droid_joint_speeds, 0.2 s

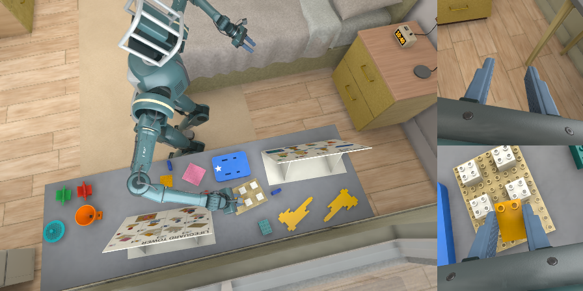R joints 61 92 -77 92 -70 41 -31, 460 -518 75, 55 21 -81, 34 -94 -1, 30. L joints 71 92 -78 133 -134 40 51, 462 319 178, 80 -17 -57, -20 -98 1, 39. Torso joints 294. Base. Camera 403 -700 1256, -6 36 -93, 99 11 -2

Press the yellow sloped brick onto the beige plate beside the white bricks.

[-0.02, -0.11, -0.01, -0.22, 0.49, 0.20, -0.91, 0.84, 0.00, 0.00, 0.00, 0.00, 0.00, 0.00, 0.00, 0.64, 0.000, 0.000, 0.000, 0.00]
